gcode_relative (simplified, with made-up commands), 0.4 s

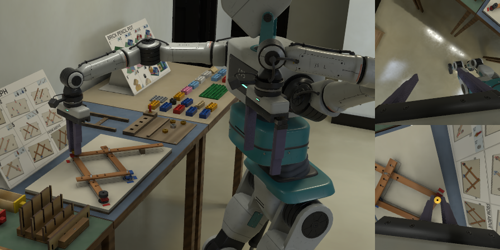R 611 -312 60, 0 0 -100, 41 -91 -1, 22. L 281 403 321, 0 0 -100, 0 -100 0, 128. Base. Camera 924 1537 942, -34 -86 -39, -94 35 4

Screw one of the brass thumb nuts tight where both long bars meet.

T1 G91 G1 X0.0 Y0.0 Z0.0 A-0.1 B0.0 C-48.0 S0.0
